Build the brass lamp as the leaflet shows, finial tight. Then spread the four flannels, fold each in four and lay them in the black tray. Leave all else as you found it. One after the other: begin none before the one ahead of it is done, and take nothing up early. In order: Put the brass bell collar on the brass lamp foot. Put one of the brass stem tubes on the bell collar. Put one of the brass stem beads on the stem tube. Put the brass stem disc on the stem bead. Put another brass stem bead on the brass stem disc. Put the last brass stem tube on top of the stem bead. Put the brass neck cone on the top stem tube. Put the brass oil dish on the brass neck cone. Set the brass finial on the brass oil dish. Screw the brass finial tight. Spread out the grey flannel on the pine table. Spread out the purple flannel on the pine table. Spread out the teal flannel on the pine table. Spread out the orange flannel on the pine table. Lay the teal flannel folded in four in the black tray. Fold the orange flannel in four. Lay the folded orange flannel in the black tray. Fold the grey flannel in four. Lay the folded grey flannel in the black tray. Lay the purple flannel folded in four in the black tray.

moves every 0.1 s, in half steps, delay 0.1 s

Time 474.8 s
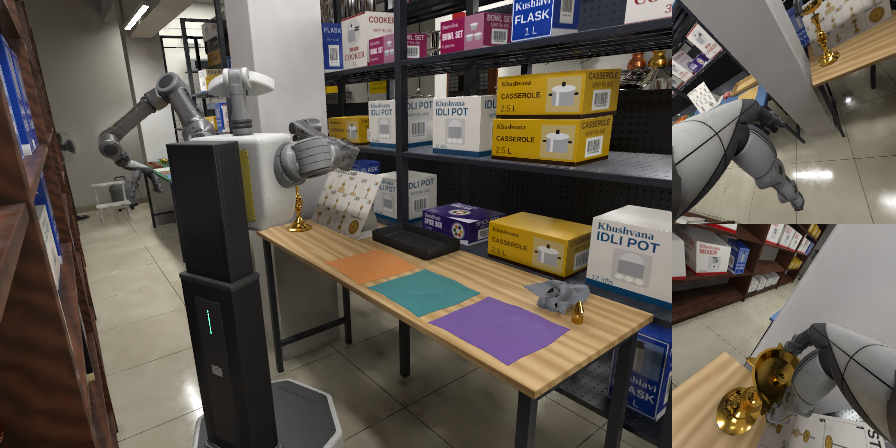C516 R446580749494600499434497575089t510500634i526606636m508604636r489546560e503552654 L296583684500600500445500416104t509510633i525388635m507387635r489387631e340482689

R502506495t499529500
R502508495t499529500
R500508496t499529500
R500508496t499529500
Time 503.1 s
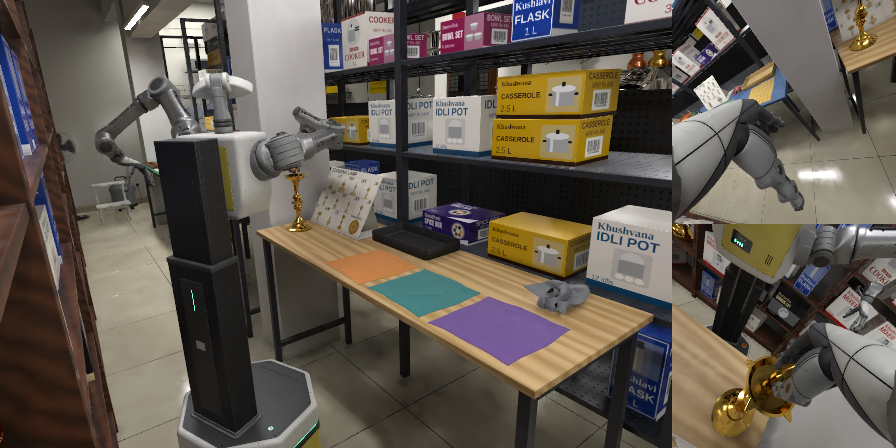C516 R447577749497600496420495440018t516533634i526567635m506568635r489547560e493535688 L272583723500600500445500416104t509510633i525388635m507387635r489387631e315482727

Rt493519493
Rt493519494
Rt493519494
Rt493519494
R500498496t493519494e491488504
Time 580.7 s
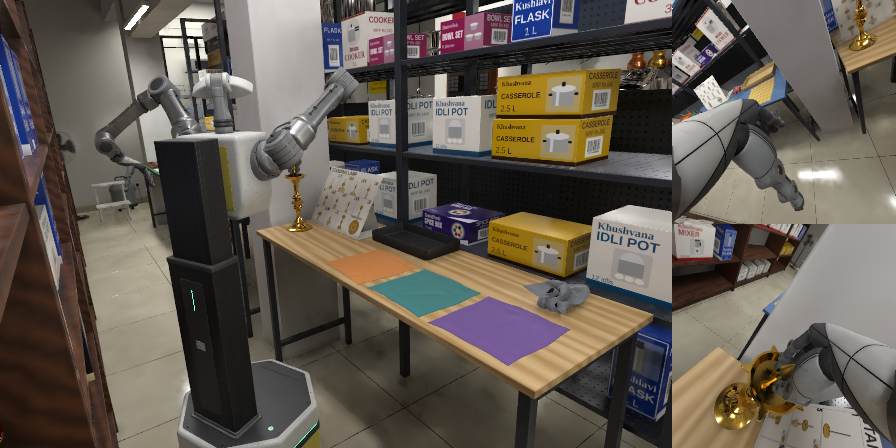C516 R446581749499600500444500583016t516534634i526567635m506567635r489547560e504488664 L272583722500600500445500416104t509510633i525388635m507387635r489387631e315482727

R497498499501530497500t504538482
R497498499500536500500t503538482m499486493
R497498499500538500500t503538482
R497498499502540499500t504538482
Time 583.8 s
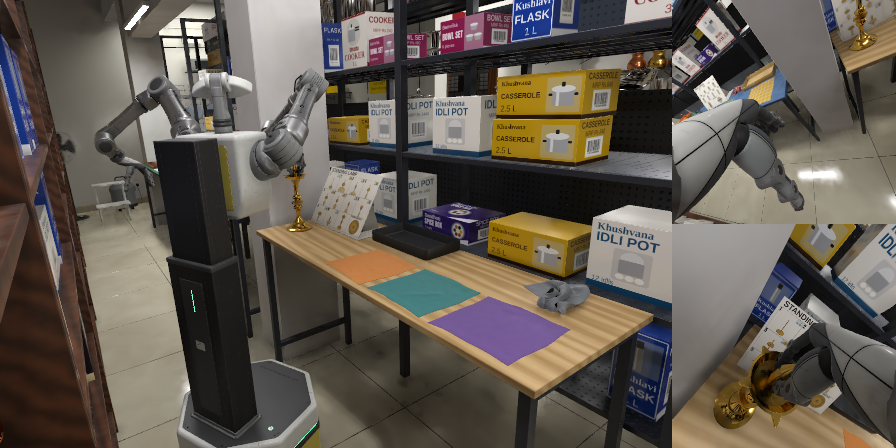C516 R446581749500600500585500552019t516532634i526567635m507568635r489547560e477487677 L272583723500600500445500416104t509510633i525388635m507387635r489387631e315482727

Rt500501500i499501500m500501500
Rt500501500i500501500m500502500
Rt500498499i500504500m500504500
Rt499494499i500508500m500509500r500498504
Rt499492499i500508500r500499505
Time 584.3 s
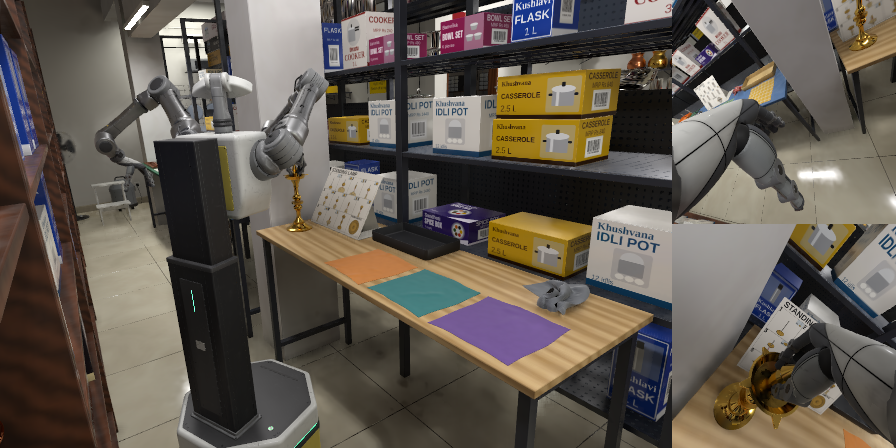C516 R446581750500600500585500552025t515530634i526570635m506571635r489547560e477487677 L272583723500600500445500416104t509510633i525388635m507387635r489387631e315482727

R500498496t499495500m500504500r500499506
Rr500499506
hold
Rt500501500r500498504
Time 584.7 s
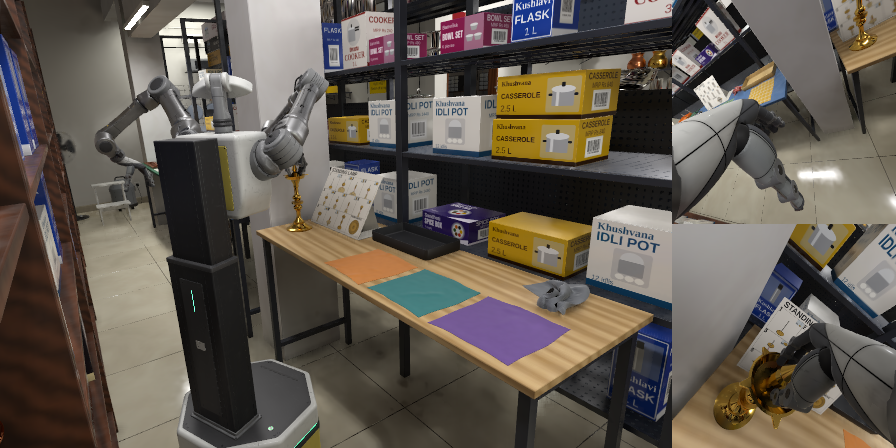C516 R446581749500600500585500552038t514523634i526577635m507577635r489545568e477487677 L272583723500600500445500416104t509510633i525388635m507387635r489387631e315482727

hold
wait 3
R501500497
R501500497500494500500
R501500497500482500500
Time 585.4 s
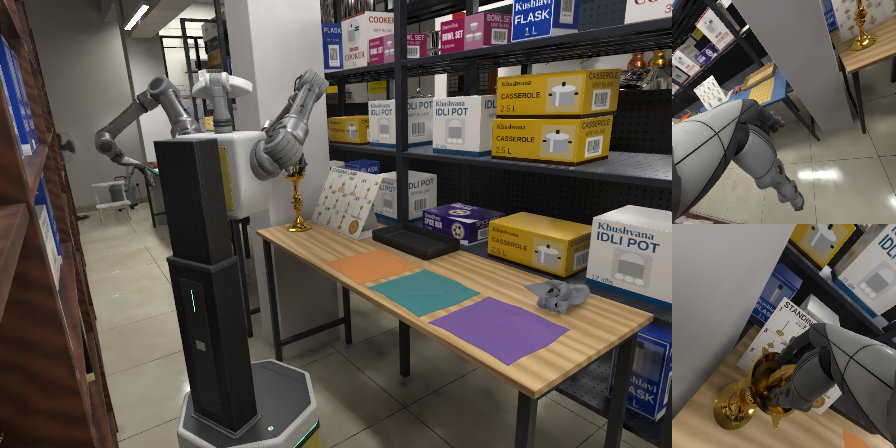C516 R446581750500600500585500553037t514524634i526577635m507577635r489543571e478487677 L272583723500600500445500416104t509510633i525388635m507387635r489387631e315482727

R500498496500468500500
R500498496501450502500
R500498496501438502500e554502479
R500498496501434502500
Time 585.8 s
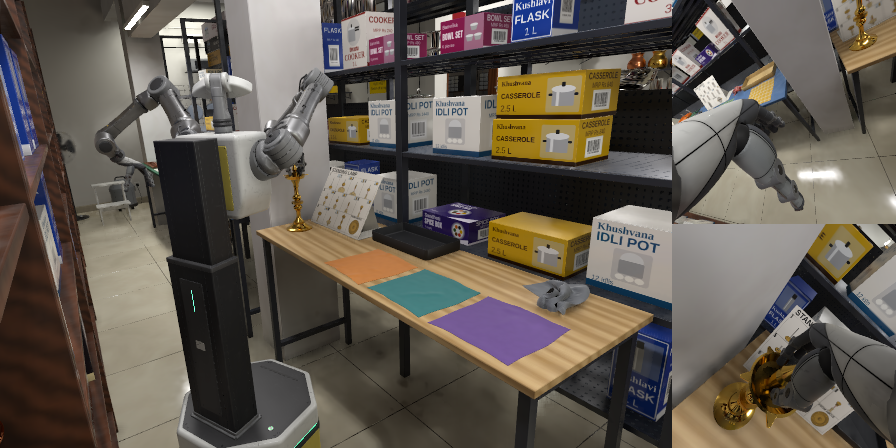C516 R446581750500600500566500575037t514524634i526577635m507577635r489543571e487487674 L272583723500600500445500416104t509510633i525388635m507387635r489387631e315482727

R500498496501436502500
R501500497501436502500e560516478
R501498497501434502500
R500498496501434502500
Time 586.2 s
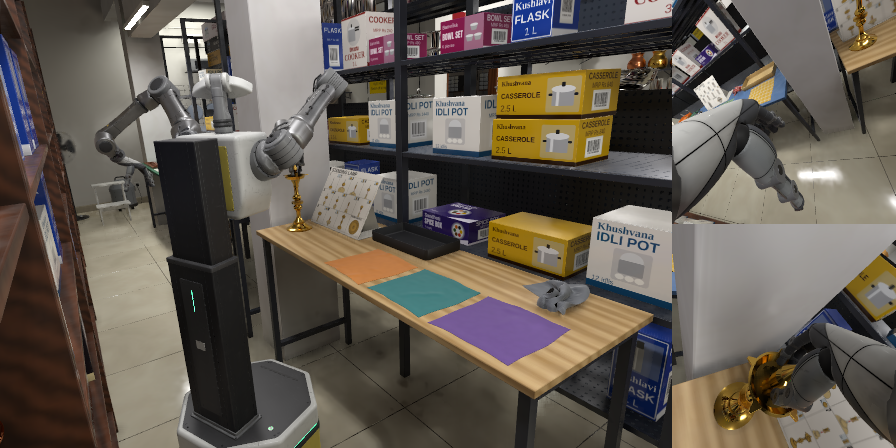C516 R446581750500600500522500598037t514524634i526577635m507577635r489543571e500489669 L272583723500600500445500416104t509510633i525388635m507387635r489387631e315482727

R503498497501434502500e538512481
R503498497501434502500
R501498497501438502500
R501498497501446502500e481476497
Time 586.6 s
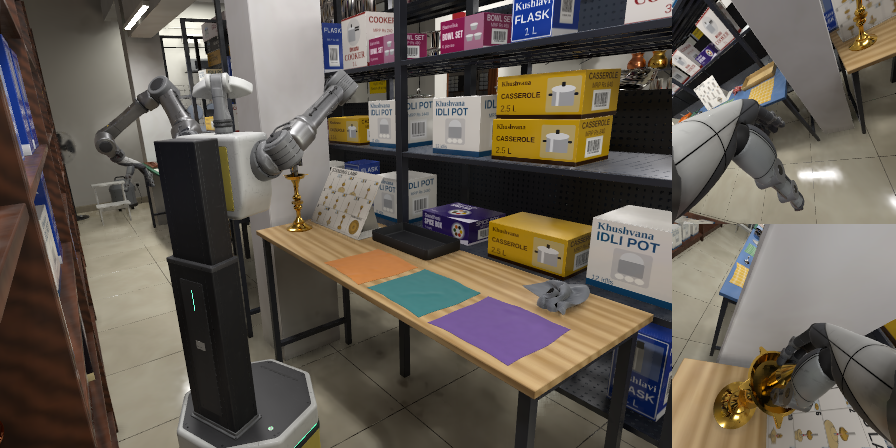C516 R446581749500600500473500596037t514524634i526577635m507577635r489543571e506490665 L272583723500600500445500416104t509510633i525388635m507387635r489387631e315482727

R501496497500452500500e464466501
R500496500500454500500e491498506
R499498498500454500500e545560510
R502500495500452500500
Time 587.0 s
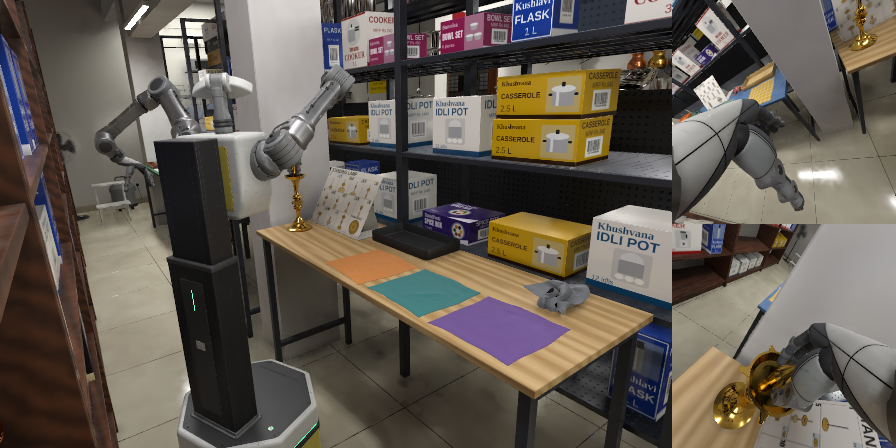C516 R445581750500600500439500580037t514524634i526577635m507577635r489543571e507491665 L271583722500600500445500416104t509510633i525388635m507387635r489387631e315482727

R507500495500446500500
R504498494500438500500
R500498494500434500500
R497498497500432500500
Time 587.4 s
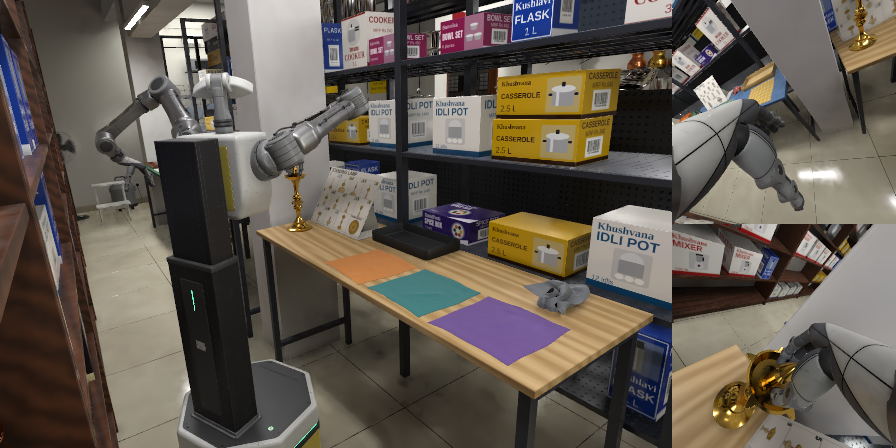C516 R446581749500600500412500548037t514524634i526577635m507577635r489543571e517514669 L272583723500600500445500416104t509510633i525388635m507387635r489387631e315482727

R499498498500432500500e476568542
R501500497500434500500
R501500497499436498500
R503500497499436498500e440532550
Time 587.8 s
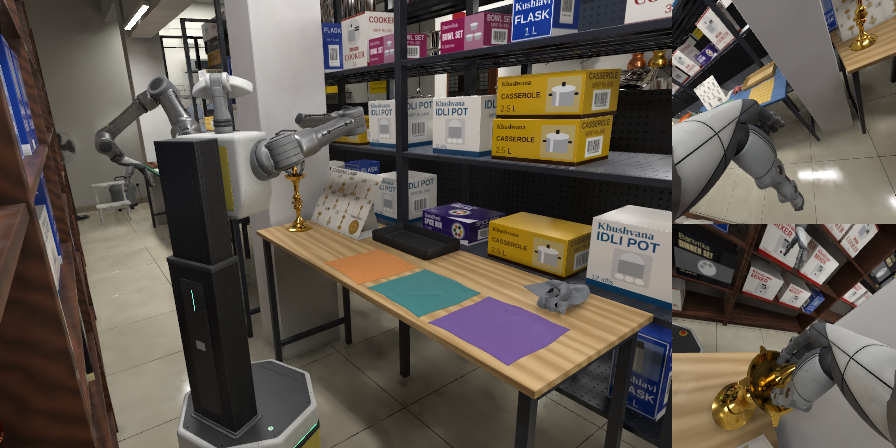C516 R446581749499600501400499499037t514524634i526577635m507577635r489543571e511526677 L272583723500600500445500416104t509510633i525388635m507387635r489387631e315482727

R501498497499434498500
R499498496499434498500
R500500496499446496500e431508538
R501500497500460496500
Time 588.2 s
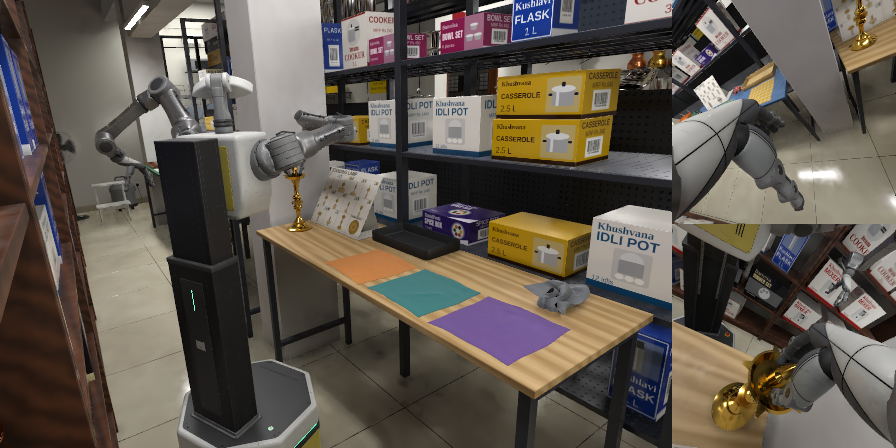C516 R446581749498600500412498453037t514524634i526577635m507577635r489543571e498530685 L272583723500600500445500416104t509510633i525388635m507387635r489387631e315482727

R501498497500476496500
hold
hold
hold
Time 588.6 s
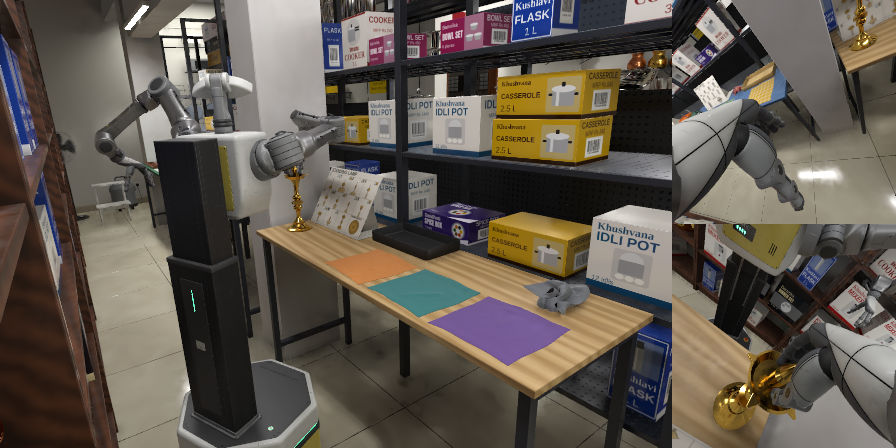C516 R446581749500600500420500440037t514524634i526577635m507577635r489543571e494530687 L272583723500600500445500416104t509510633i525388635m507387635r489387631e315482727

hold
R500500496500500500500t501503500i500496500m500496500
Rt501504500
R500498496i500496500m500496500
Rt500503500i500496500m500496500
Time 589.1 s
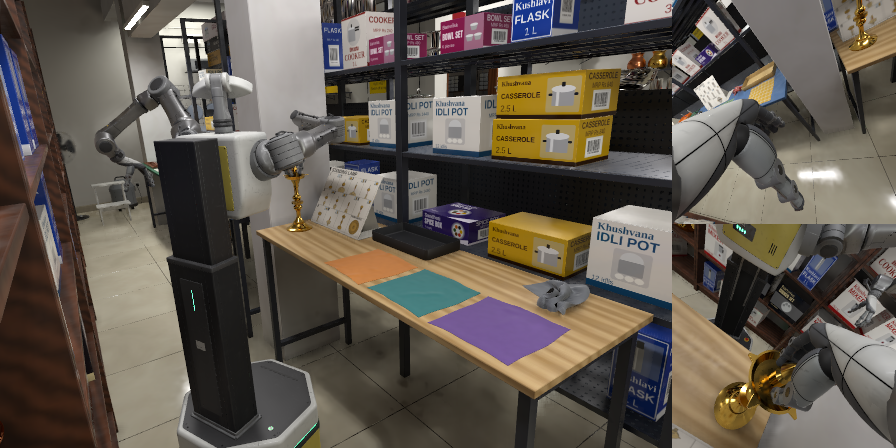C516 R446581749500600500420500440030t515527634i526574635m506574635r489543571e494530687 L272583723500600500445500416104t509510633i525388635m507387635r489387631e315482727

Rt500503500i500496500m500496500
Ri500496500m500496500
Rt500503500i500496500m500495500
Rt500503500i500496500m501500500
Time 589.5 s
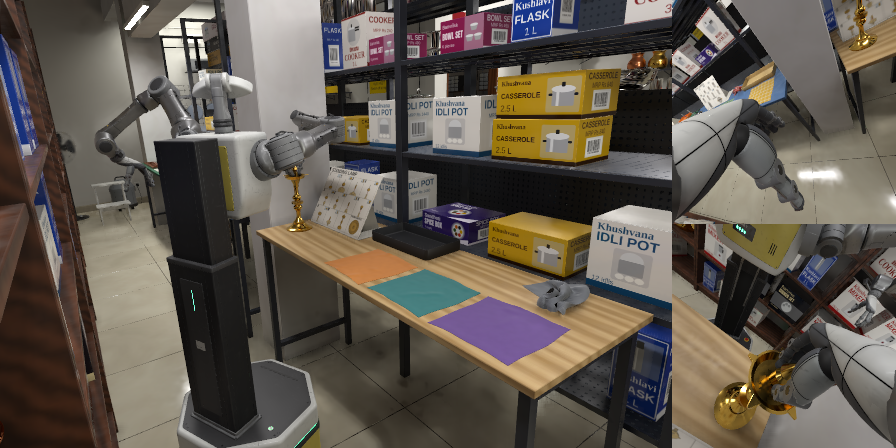C516 R446581749500600500420500440023t515530634i526569635m506570635r489543571e494530687 L272583723500600500445500416104t509510633i525388635m507387635r489387631e315482727

Rt500503500i499500500m500501500
Ri499498499m500497499
Rt501517495i498491497m499489496r500500498
Rt502526490i498485495m499484493r500500497
Rt502525491m499486494r500500497
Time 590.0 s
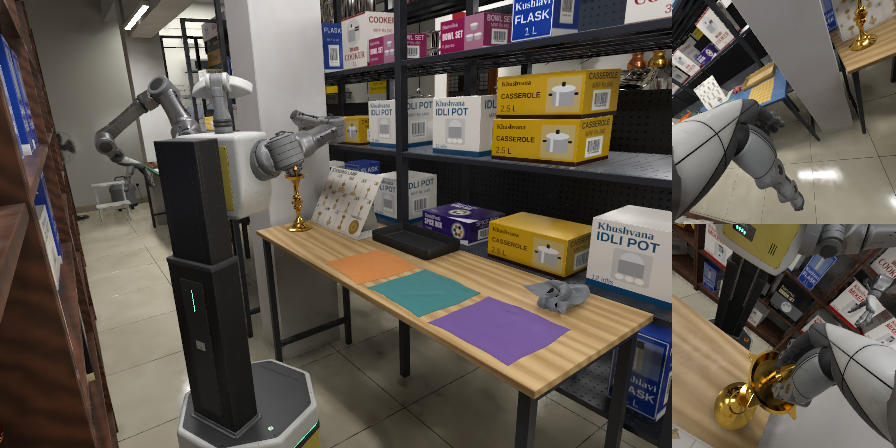C516 R446581749500600500420500440019t516533634i525568635m506568635r489543570e494530687 L272583723500600500445500416104t509510633i525388635m507387635r489387631e315482727

Rt502525491m500486495r500500497
Rt502524491i498486496r500500497
Rt502524491r500500497
Rt502525491r500501497
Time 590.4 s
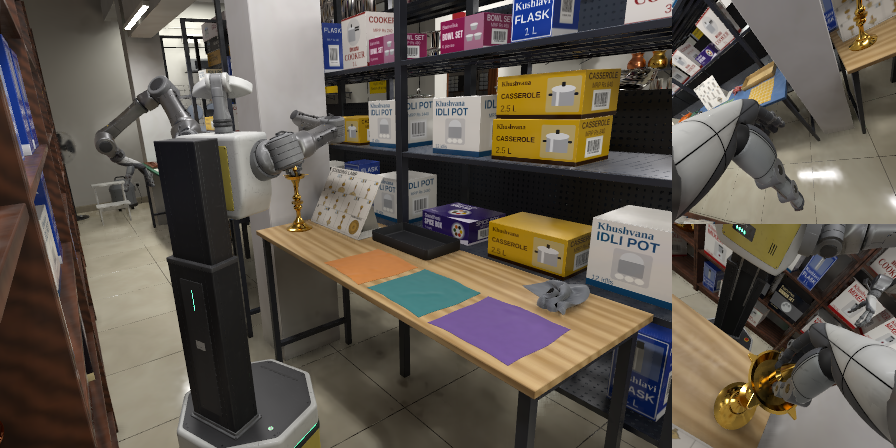C516 R446581749500600500420500440017t516534634i526567635m506567635r489543566e494530687 L272583723500600500445500416104t509510633i525388635m507387635r489387631e315482727

Rt502525491r500501497
Rt502525491r500501497
Rt502525491
R501498497500508500500t502525491r500501498
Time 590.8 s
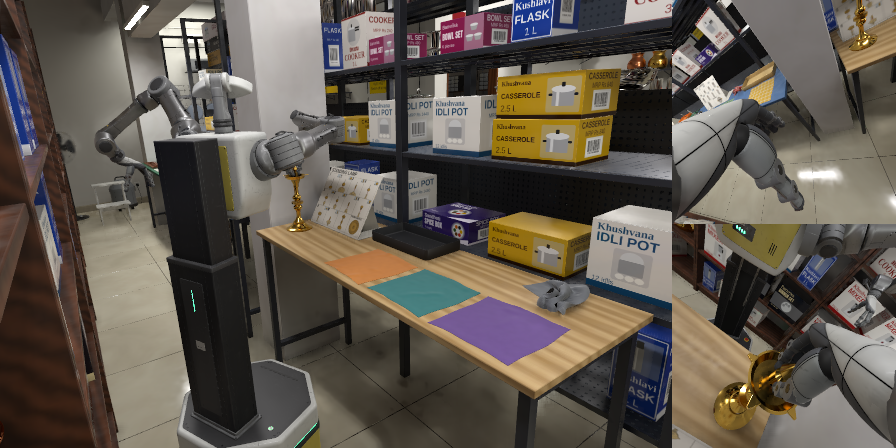C516 R446581749500600500420500440017t516533634i526567635m507567635r489545562e494530687 L272583723500600500445500416104t509510633i525388635m507387635r489387631e315482727

R501498497500516500500t502525491
R503498497502526499500t502525491i497487495m499487494r500502499
R500498496502536499500t502527490i497486495m499486494e534492482
R500498496500540500500t502530487i497484493m499484492
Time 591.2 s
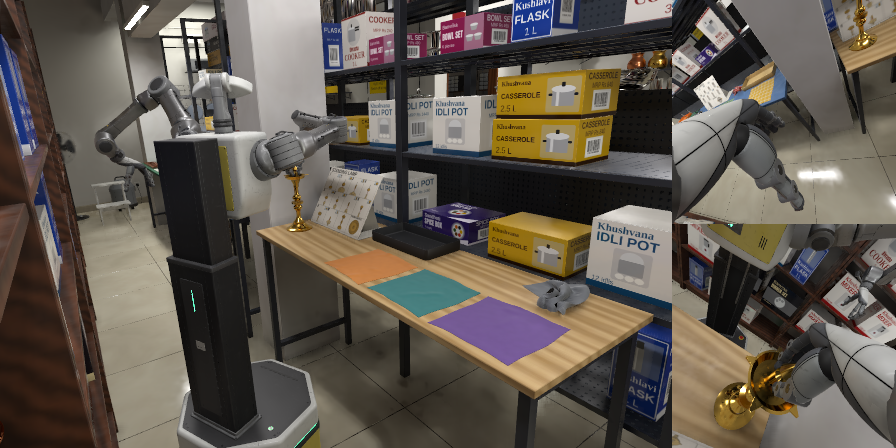C516 R446581749500600500412500453017t516533634i526567635m506567635r489546560e500529684 L272583723500600500445500416104t509510633i525388635m507387635r489387631e315482727

R501498497501542502500t503534485i497482493m500483492
R501498497501542502500t503535484m500482491
R500498496500542500500t503532487i496483494m500484493e532482477
R500498496500540500500t503535484i495482493m499482491
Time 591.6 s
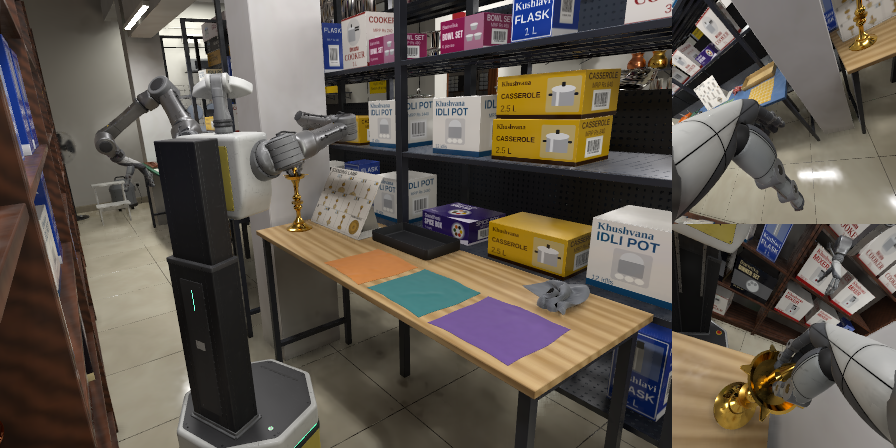C516 R446581750500600500401500483016t516534634i527566635m507567635r489547560e509526678 L272583723500600500445500416104t509510633i525388635m507387635r489387631e315482727

R500498496502540499500t503535484
R500498496502542499500t503535484
R500498496501542502500t503535484e520472479
R499498496501540502500t503535484
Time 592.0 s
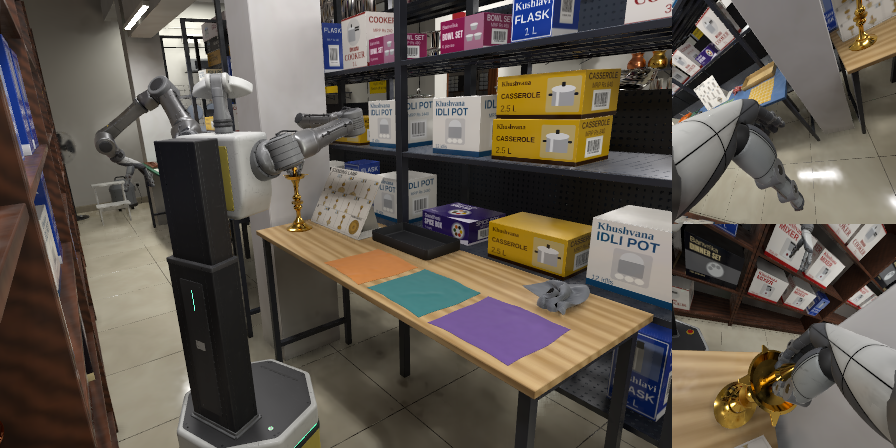C516 R446581749500600500401500515017t516534634i526567635m507567635r489547560e515521672 L272583723500600500445500416104t509510633i525388635m507387635r489387631e315482727

R499498496500540500500t503535484
R499498496500540500500t503535484
R499498496500540500500t503535484
R499498496500542500500t503535484e490442485
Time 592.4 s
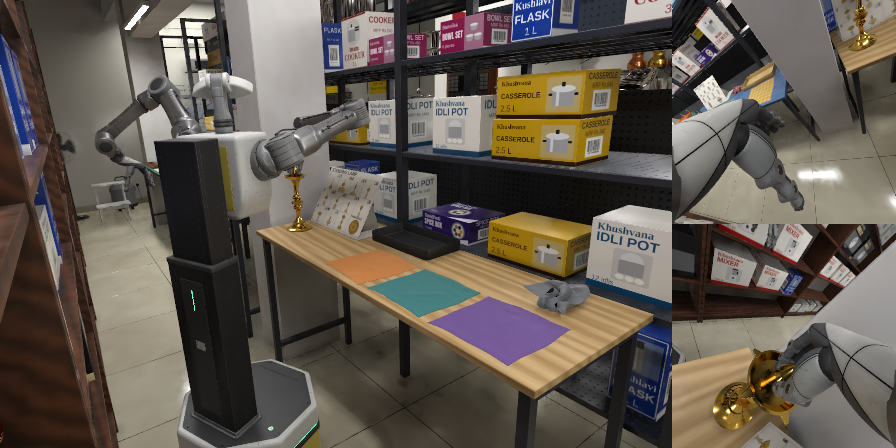C516 R446581749500600500410500544017t516534634i526567635m507567635r489547560e517512668 L272583723500600500445500416104t509510633i525388635m507387635r489387631e315482727

R499498496500542500500t503535484
R499498498500540500500t503535484
R499498498500540500500t503535484e453424495
R499498496500534500500t503536484m499483492
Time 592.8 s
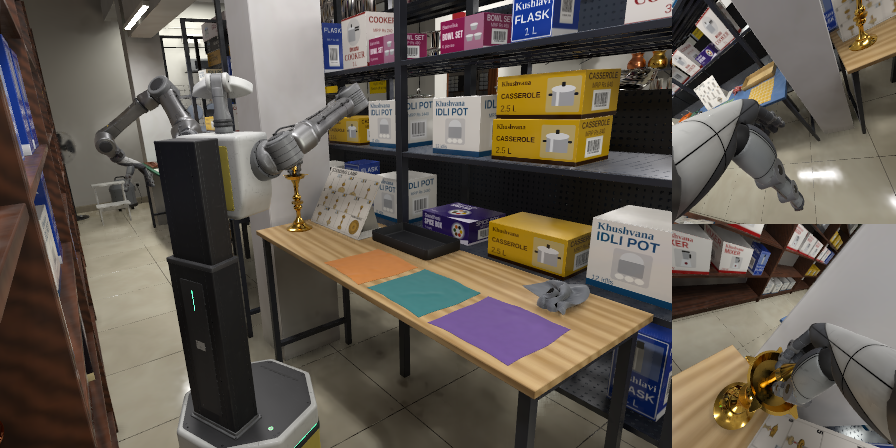C516 R446581749499600500428500570017t516533634i526567635m507566635r489547560e510496665 L272583722500600500445500416104t509510633i525388635m507387635r489387631e315482727

R497498499500526500500t503535484
R497498499500514500500t503535484
R499498498t503536484
R499498498501502497500t503536484
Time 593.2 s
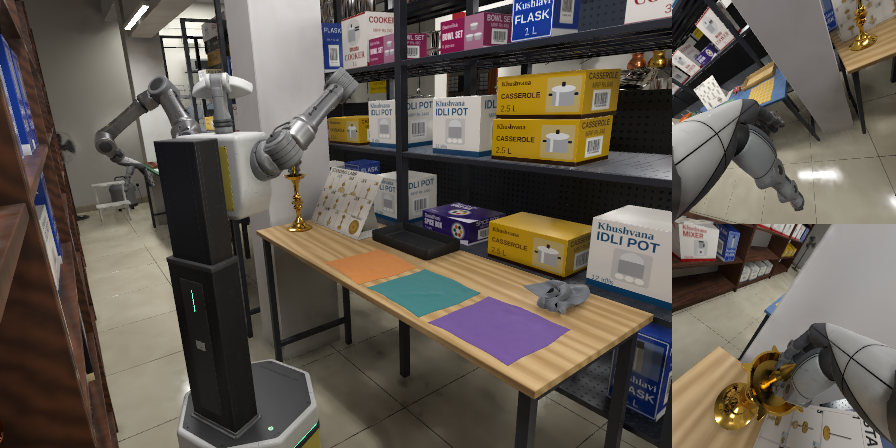C516 R446581749499600500440500580017t516533634i525566635m506566635r489547560e505489664 L272583723500600500445500416104t509510633i525388635m507387635r489387631e315482727

Rt503536484
R499498498500500500500t502536484
Rt502536484
Rt502536484
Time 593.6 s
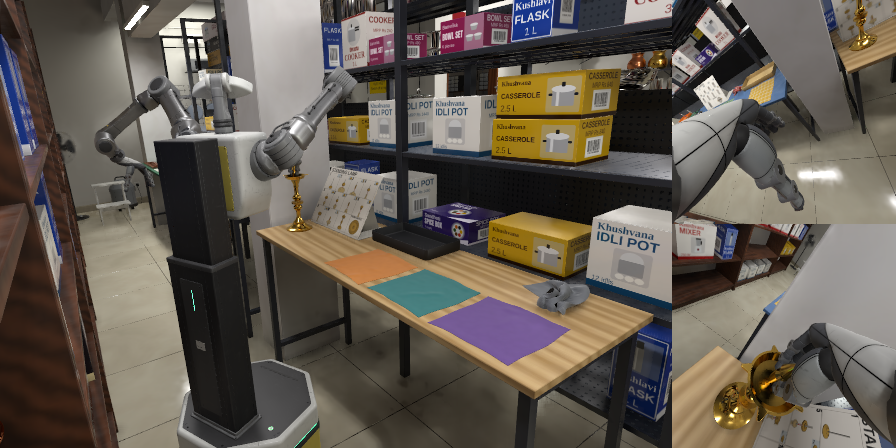C516 R446581749500600500441500580017t516533634i525566635m506566635r489547560e504488664 L272583723500600500445500416104t509510633i525388635m507387635r489387631e315482727

Rt502536484
R497498499499506498500t502536484
R499498498499516498500t502536484
R499498498500526500500t502536484e492494501
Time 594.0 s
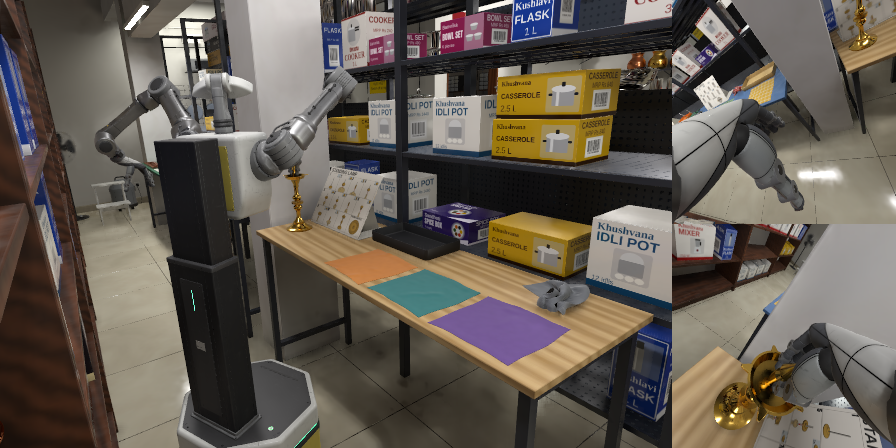C516 R446581749500600500443500582017t516533634i525566635m506566635r489547560e502486664 L272583722500600500445500416104t509510633i525388635m507387635r489387631e315482727

R499498498500534500500t502536484
R499498498502538499500t502536484
R499498498503540501500t502536484
R499498498501540502500t502536484
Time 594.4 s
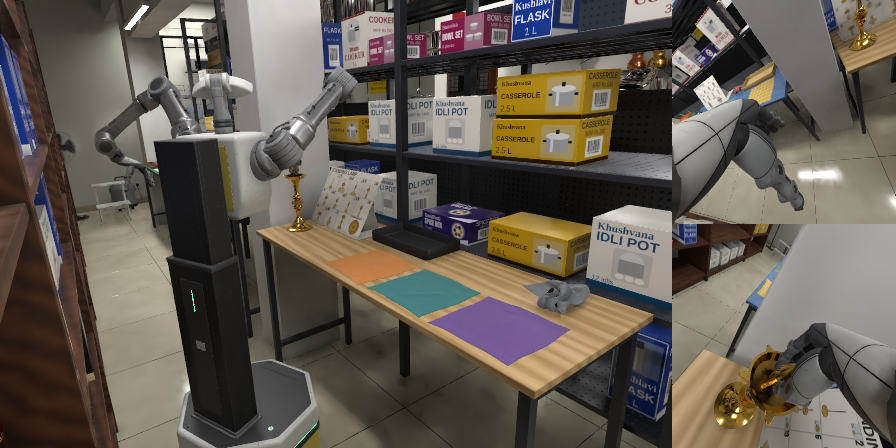C516 R446581749500600500466500594017t516533634i525566635m506566635r489547560e506490664 L272583723500600500445500416104t509510633i525388635m507387635r489387631e315482727

R497498499500540500500t501536484
R497498499500540500500t501535484e478498515
R497498499500540500500t501536484
R497498499500540500500t501536484
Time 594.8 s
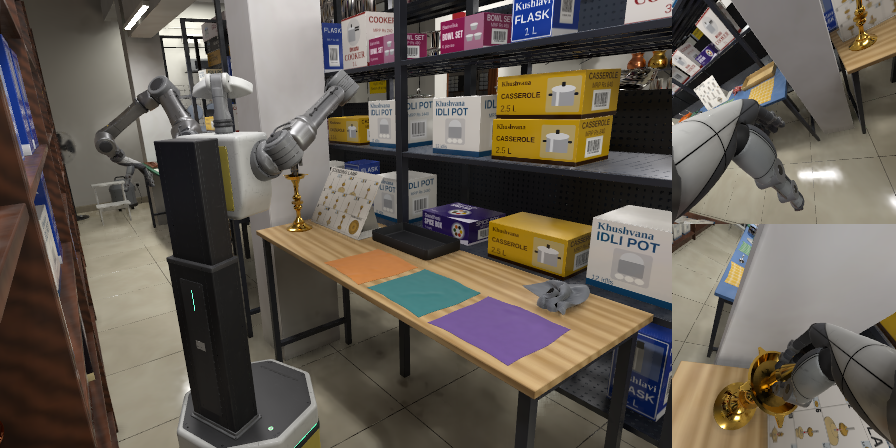C516 R446581749500600500496499600017t516533634i525566635m506566635r489547560e503490667 L272583722500600500445500416104t509510633i525388635m507387635r489387631e315482727

R497498499500540500500t501536484
R500498500500540500500t501536484
R500498500499540498500t501536484
R499498498499540498500t501536484i498482493e456490520
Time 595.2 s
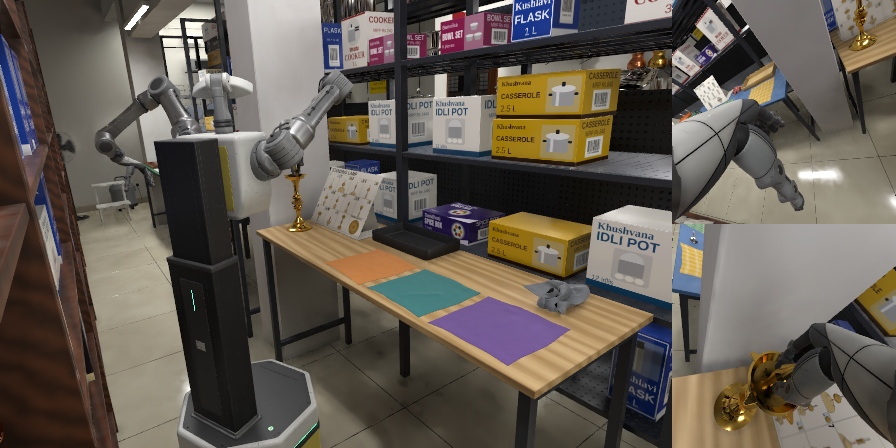C516 R446581749500600501526499597017t516533634i525566635m506566635r489547560e497489670 L272583722500600500445500416104t509510633i525388635m507387635r489387631e315482727

R500498500500540500500t501536484
R500498500500540500500t501535484
R500498500500540500500t501536483i496484493
R498498501500540500500t501536484e454496518
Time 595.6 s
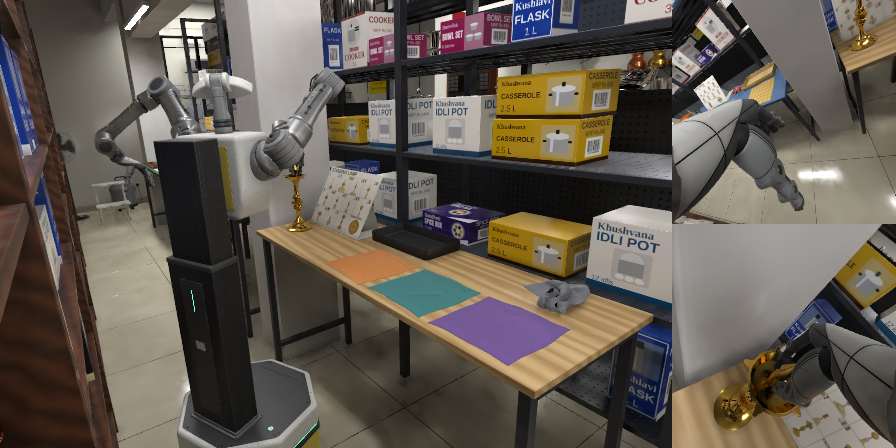C516 R446581749500600501553500585016t516533634i527565635m506566635r489547560e489488673 L272583722500600500445500416104t509510633i525388635m507387635r489387631e315482727

R498498501499540498500t501536484i496484494
R500498500497540499500t501536484
R500496500500540500500t501536483
R500498500500534500500t501536483
